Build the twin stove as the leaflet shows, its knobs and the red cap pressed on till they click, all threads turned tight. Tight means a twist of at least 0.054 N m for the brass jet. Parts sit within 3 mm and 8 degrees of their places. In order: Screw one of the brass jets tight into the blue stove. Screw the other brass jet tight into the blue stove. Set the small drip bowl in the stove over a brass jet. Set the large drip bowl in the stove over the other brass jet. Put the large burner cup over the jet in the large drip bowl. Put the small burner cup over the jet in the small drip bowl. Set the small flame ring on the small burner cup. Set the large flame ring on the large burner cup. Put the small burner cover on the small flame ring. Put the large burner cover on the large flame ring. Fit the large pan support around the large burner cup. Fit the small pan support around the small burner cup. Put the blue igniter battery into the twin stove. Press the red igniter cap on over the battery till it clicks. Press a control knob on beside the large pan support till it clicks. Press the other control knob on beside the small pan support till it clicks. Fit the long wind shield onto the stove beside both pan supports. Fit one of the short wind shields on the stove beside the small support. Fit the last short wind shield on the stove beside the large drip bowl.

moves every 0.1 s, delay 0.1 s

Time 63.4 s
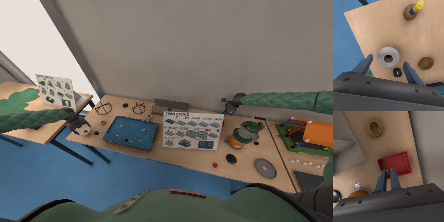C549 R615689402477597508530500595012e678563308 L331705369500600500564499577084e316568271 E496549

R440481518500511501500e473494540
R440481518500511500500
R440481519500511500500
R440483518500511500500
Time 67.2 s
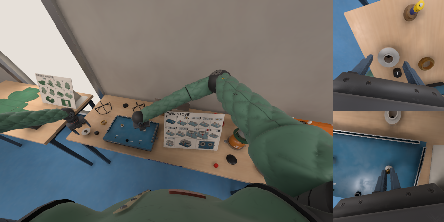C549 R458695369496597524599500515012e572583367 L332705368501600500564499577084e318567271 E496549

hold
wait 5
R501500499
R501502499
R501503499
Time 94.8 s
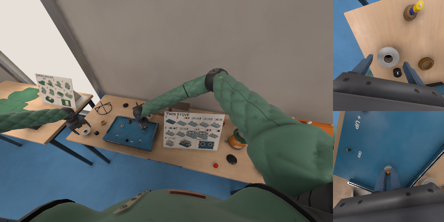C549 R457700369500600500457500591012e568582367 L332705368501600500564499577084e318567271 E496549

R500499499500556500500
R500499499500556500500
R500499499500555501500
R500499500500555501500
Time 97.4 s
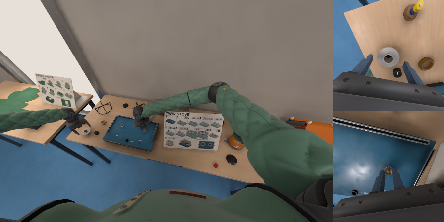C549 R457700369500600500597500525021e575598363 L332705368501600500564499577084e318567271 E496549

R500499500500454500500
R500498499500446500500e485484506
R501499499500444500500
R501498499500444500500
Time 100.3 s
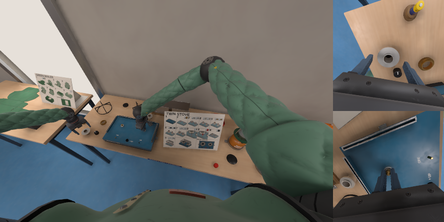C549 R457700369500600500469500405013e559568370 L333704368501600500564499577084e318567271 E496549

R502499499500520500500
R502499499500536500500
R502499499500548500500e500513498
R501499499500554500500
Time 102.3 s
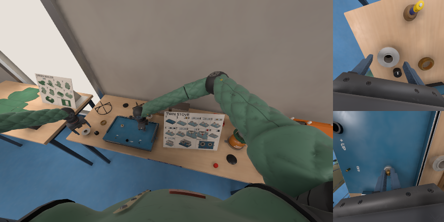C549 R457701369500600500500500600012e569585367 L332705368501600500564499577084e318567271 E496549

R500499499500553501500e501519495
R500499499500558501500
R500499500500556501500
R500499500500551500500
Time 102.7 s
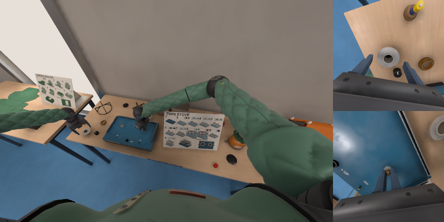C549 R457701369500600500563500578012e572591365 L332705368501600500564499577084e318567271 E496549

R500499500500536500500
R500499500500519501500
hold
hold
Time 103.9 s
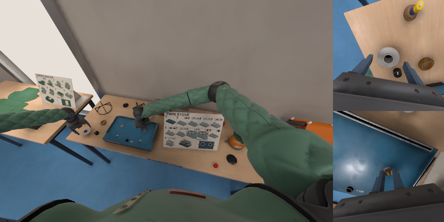C549 R457701369500600500591500541021e574596363 L332705368501600500564499577084e318567271 E496549

R501498499500449500500
R501498499500445500500e486486505
R501498499500443500500
R501498499500444500500
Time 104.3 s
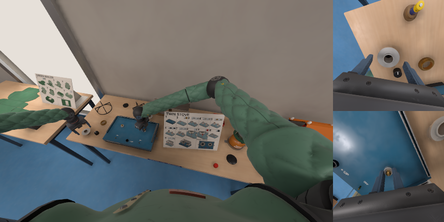C549 R457701369500600500536500593021e570588366 L332705368501600500564499577084e318567271 E496549

R501498499500443500500e486486504
R502499499500444500500
R501498499500443500500
R501498499500444500500
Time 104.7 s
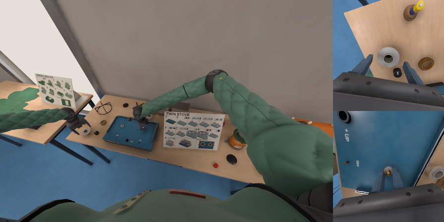C549 R457701369500600500456500590021e567581368 L332705368501600500564499577084e318567271 E496549

R501498499500445500500
R501498499500445500500e486490502
R501499499500443500500
R501498499500442500500
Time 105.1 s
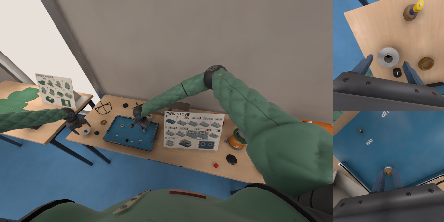C549 R457700369500600500409500542021e565577369 L332705368501600500564499577084e318567271 E496549

R501498499500444500500
R501499499500444500500
R501499499500444500500e488495500
R501498499500444500500
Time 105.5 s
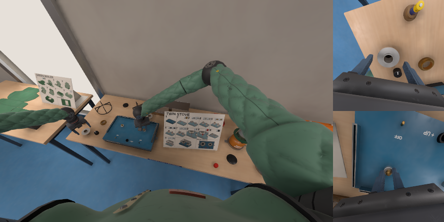C549 R457700369500600500407500463021e562573369 L333704368501600500564499577084e318567271 E496549

R501498499501444500500
R501499499500450500500
R501498499500459500500
R501498499500475500500
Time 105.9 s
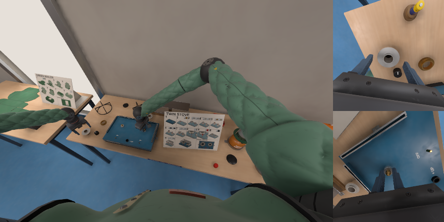C549 R457701369500600500460500408021e559569370 L333705368501600500564499577084e318567271 E496549

R501499499500489500500
R502499499500498500500
Re495504499
R501498499
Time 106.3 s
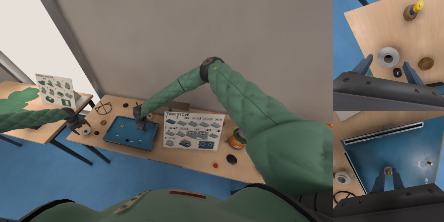C549 R457701369500600500482500402021e559569370 L333705368501600500564499577084e318567271 E496549

R500498499501500500487
hold
hold
R501498499
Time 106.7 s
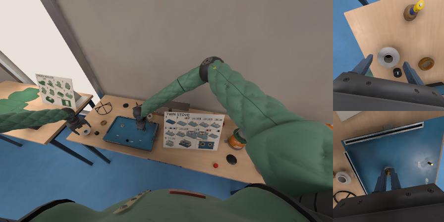C549 R457701369500600501482500402012e558569370 L333705368501600500564499577084e318567271 E496549

R501498499500502500500
R501498499500515500500
R501498499500531501500
R501498499500545501500e500512499
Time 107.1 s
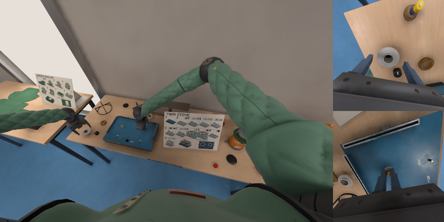C549 R457701369500600500468500405012e559569369 L333705368501600500564499577084e318567271 E496549

R501498499500553500500
R501498499500558500500
R501498499500559501500
R501498499500559501500e501514498
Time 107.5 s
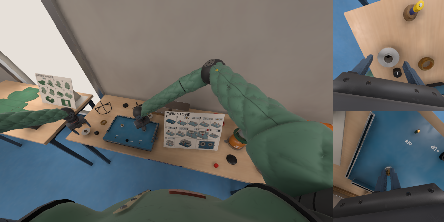C549 R458701369500600500408500462012e562573369 L333705368501600500564499577084e318567271 E496549

R501498499500559501500
R501498499500558501500
R501498499500558501500
R501498499500559500500
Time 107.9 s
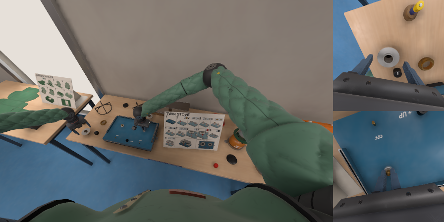C549 R457701369500600501406500534012e564576369 L333705368501600500564499577084e318567271 E496549

R501498499500558500500e501516497
R501498499500559501500
R501498499500559501500
R501498499500559501500
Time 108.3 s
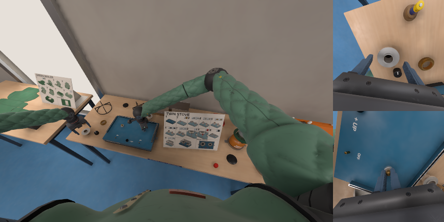C549 R457700369500600500463500593012e567581368 L333704368501600500564499577084e318567271 E496549

R501498499500559500500e502519495
R501498499500559500500
R501498499500558501500
R501498499500552501500
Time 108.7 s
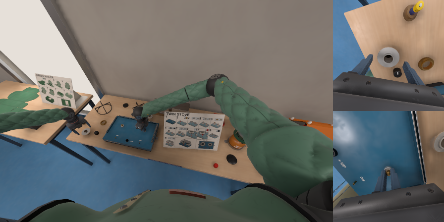C549 R457701369500600500553500585012e572590365 L333705368501600500564499577084e318567271 E496549

R501498499500544500500e498514496
R501498499500527500500
R500498499500512500500
hold
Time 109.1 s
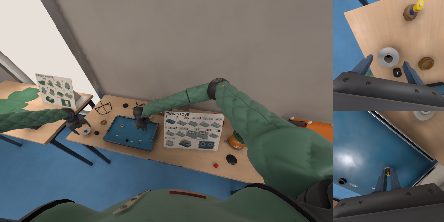C549 R457701369500600500583500555012e573593364 L332705368501600500564499577084e318567271 E496549

hold
R501498499500500500510
R501498499500500500509
hold
hold
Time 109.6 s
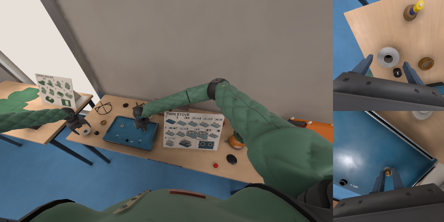C549 R457701369500600500584500555022e573593364 L332705368501600500564499577084e318567271 E496549

R501499499500498500500
R501499499500484500500
R501498499500468500500
R501498499500454500500
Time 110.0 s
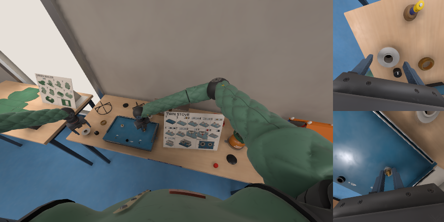C549 R457701369500600500575500567021e573593365 L332705368501600500564499577084e318567271 E496549

R501498499500447500500
R501498499500447500500e487487504
R501498499500454500500
R501498500500470501500
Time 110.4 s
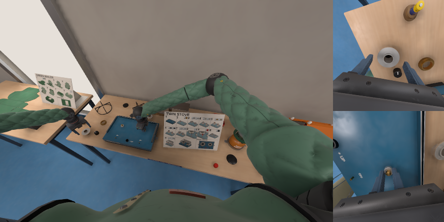C549 R457700369500600500506500600021e569585367 L332705368501600500564499577084e318567271 E496549

hold
hold
hold
R501498499500500500487
hold
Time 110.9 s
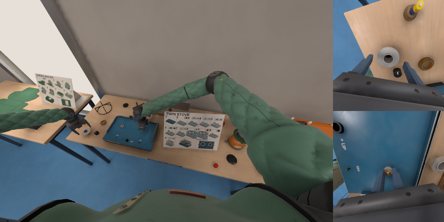C549 R457701369499600500494500600021e569585367 L332705368501600500564499577084e318567271 E496549

hold
hold
R501499499501502500500
R501499499501508500500
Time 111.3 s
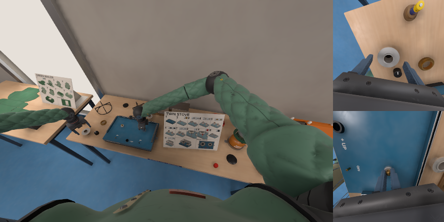C549 R457701369500600500494500600012e569585367 L332705368501600500564499577084e318567271 E496549

R501499499500512500500
R501499499500514500500
R501499499500514500500
R501499499500514500500
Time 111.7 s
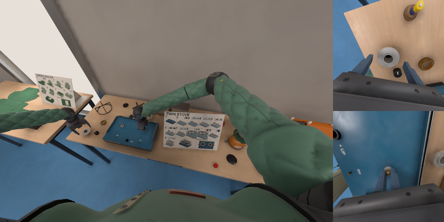C549 R457701369500600500508500600012e570586367 L332705368501600500564499577084e318567271 E496549

R501499499500513500500
R501499499500509500500
R501499499500506500500
R501499499500505500500e493501500
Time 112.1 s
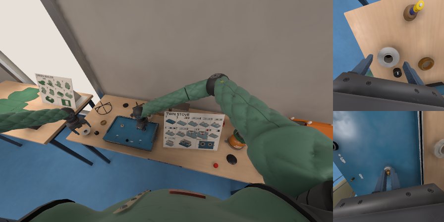C549 R457701369500600500525500597012e571588366 L332705368501600500564499577084e318567271 E496549

R501499499500505500500e493502500
R501499499500505500500
R501499499500505500500
R501499499500505500500
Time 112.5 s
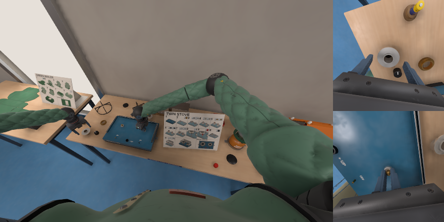C549 R457700369500600500531500595012e570587366 L332705368501600500564499577084e318567271 E496549

R501499499500505500500
R501499499500505500500
R501499499500505500500
R501499499500505500500
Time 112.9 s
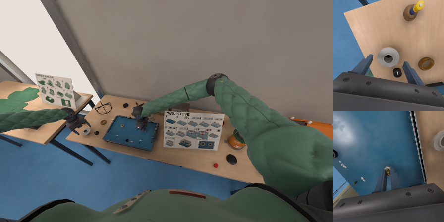C549 R457700369500600500538500592013e571588366 L332705368501600500564499577084e318567271 E496549

R501498499500499500500
hold
hold
hold
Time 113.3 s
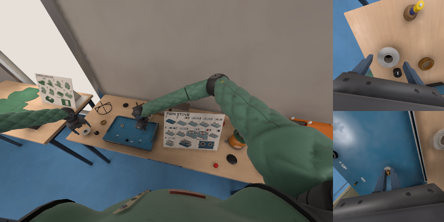C549 R457700369500600500539500592013e571588366 L332705368501600500564499577084e318567271 E496549

hold
R501498499500499500513
hold
hold
hold
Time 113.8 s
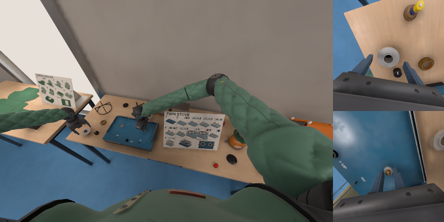C549 R457700369500600500538500593025e571588366 L332704368501600500564499577084e318567271 E496549

R501497499
R501493499
R503485502
R508475509
R517471521500499500500
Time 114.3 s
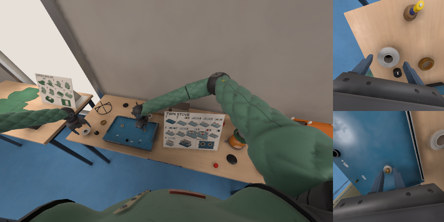C549 R459695371500600500538500593025e573584367 L333705368501600500564499577084e318567271 E496549

R529472536500497500500
R540476546500497500500
R545480548500497500500e529485499
R548482547500496500500e528486498
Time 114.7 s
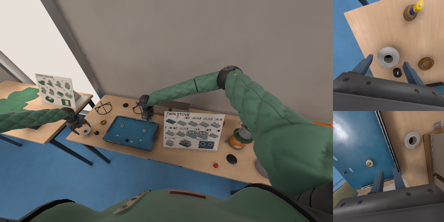C549 R470686385500600500535500594025e582578367 L333704368501600500564499577084e318567271 E496549

R550484545500496500500e530488496
R552485541501496500500
R557485538501496500500
R560487532500496500500
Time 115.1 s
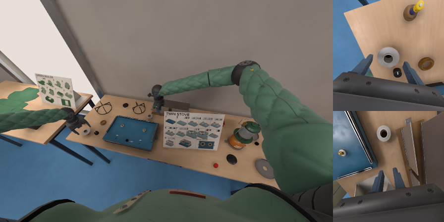C550 R493679405500600500528500596025e602570364 L332704368501600500564499577084e317567271 E496549

R563489528500497500500
R565492523500496500500e536495487
R568495518500496500500e536494486 L501498499
R567497510500496500500
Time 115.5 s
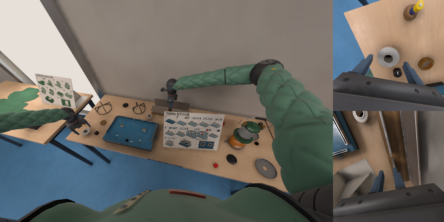C550 R519676416500600500523500597025e619566358 L332704368500600500564499577084e317567271 E496549

R570498505500496500500
R569497500500496500500
R570499494500497500500e538498477
R570500490500497500500
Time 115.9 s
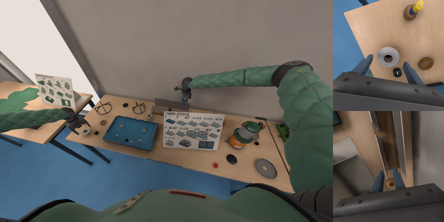C550 R544676417499600500518500598025e634565351 L332704368501600500564499577084e317567270 E496549

R568500487500496500500
R569502483500496499500
R567502481500496499500e535497470
R566503479500496500500e533496469
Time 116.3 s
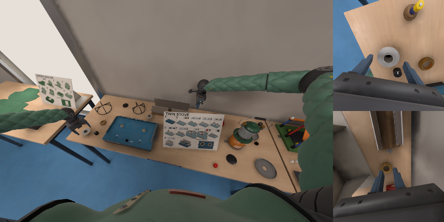C549 R574677412500600500512500599025e657562334 L331704368501600500564499577084e316567271 E496549

R567503477500496500500
R565502477500497500500
R565504476500497500500
R565503476500496500500
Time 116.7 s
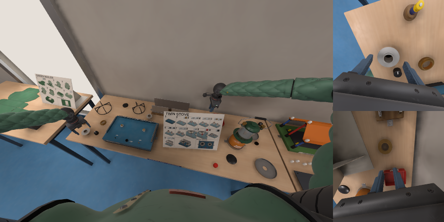C549 R601678403500600500507500600025e672561317 L331704369501600500564499577084e316567271 E496549

R566504475500496500500e525498463
R566505475500496500500e521498466
R566505476500496500500e519500466
R566505478500496500500e517502467
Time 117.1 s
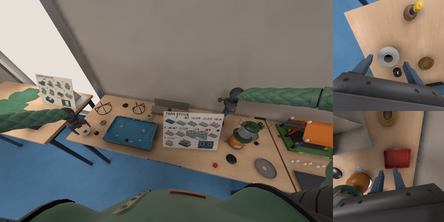C549 R625681395499600500502500600025e681561303 L331705369501600500564499577084e316567272 E496549

R566507480500497499500e514500471
R564512482500497499500
R562519484500496500500
R559528488500496500500
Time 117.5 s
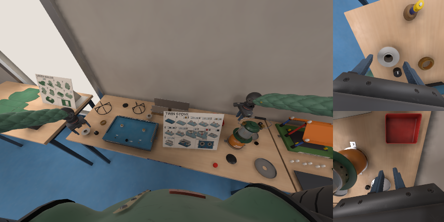C549 R655686387499600500496500600025e689561286 L331704369500600500564499577084e316567272 E496549

R557537491500497500500
R553540494500498499500e493513515
R547539496500498499500e491514519
R537534498500498499500e490515520
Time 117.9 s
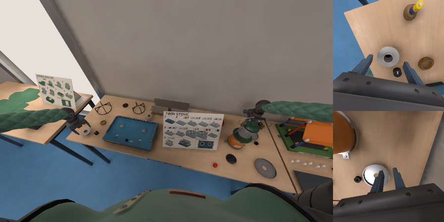C549 R677703384500600500492500600025e688566288 L331705369500600500564499577084e316567273 E496549

R521525499e491514517
R509514499501499500500e493510513
Re495506510
R500499498
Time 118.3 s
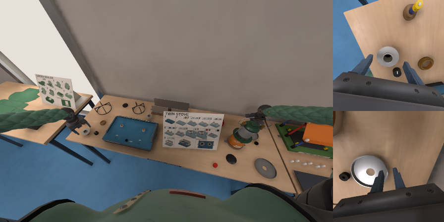C549 R683711384499600500491500600025e686569290 L331704369500600500564499577084e316567272 E496549

hold
hold
hold
hold
R498499500
